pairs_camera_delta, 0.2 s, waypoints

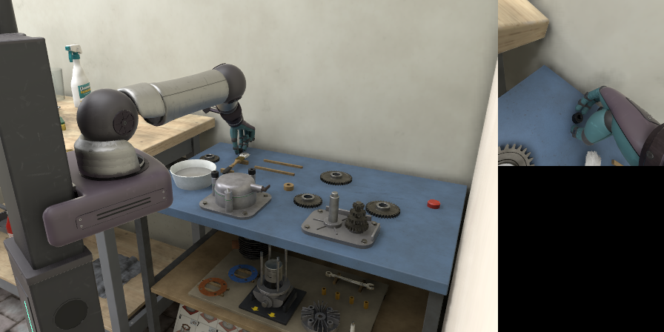R -34 -65 1613, 1 92 38, 46 -35 82, 30, tips 15 24 124, 24 69 126, 7 69 125, -10 40 66, -21 39 60. Base. Camera 572, -1 -92 -38

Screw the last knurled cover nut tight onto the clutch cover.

grip=-11 thumb thumb_x=+0 thumb_y=+4 thumb_z=+0 index index_x=+0 index_y=-5 index_z=+0 middle middle_x=+0 middle_y=-4 middle_z=+0 ring ring_x=+0 ring_y=+0 ring_z=+1 little little_x=+1 little_y=+0 little_z=+0 | base forward=+0 left=+0 turn_left=+0.0
